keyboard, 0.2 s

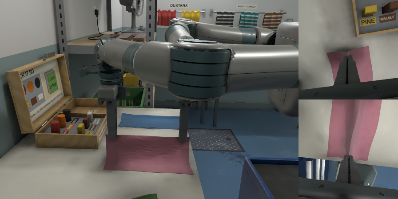R 109 349 707, 0 100 1, 6 -1 100, 2. L -110 350 721, 0 100 0, 6 0 100, 2. Base. Camera 426, 0 31 95, 100 -1 0

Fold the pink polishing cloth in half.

R> r17 s4 L> r17 s4
